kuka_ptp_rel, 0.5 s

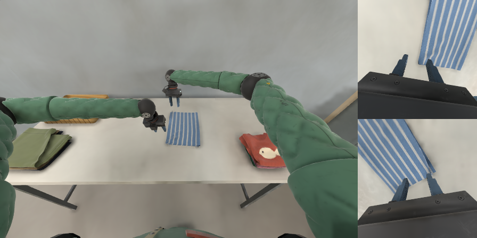R joints 88 13 -99 67 99 -92 -101, 888 33 898, -22 -9 -97, 40 90 -17, 47. L joints 85 50 -99 128 67 -69 79, 634 116 896, 23 -18 -96, -9 -98 17, 48. Torso joints 668. Base. Head 0 42. Camera 149 3 1433, 73 0 -68, 0 -100 0

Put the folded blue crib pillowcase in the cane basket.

R: PTP_REL {A1 -0.34, A2 8.59, A3 1.14, A4 8.90, A5 1.19, A6 4.34, A7 13.49}
R: GRIP(48.8)
L: PTP_REL {A1 1.35, A2 -1.28, A3 -0.46, A4 -4.89, A5 6.71, A6 1.89, A7 -22.90}
SET_torso({t1 -1.2})
